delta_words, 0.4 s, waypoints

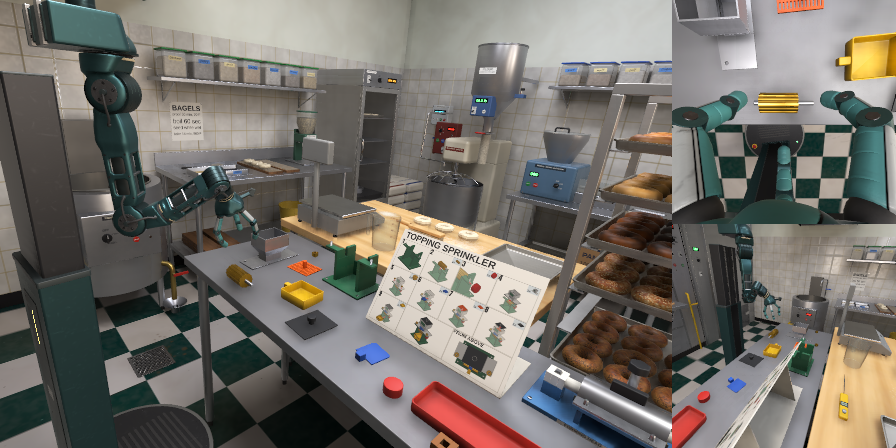R -294 451 1163, 23 95 21, 24 15 -96, 95, tips 0 -56 153, 48 28 153, -48 28 153. Base. Camera 634, 2 32 95, 100 -6 0

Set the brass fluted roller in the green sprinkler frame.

R right 1 down 16 tipaway 0 open 1t500500500i501500500m499500500
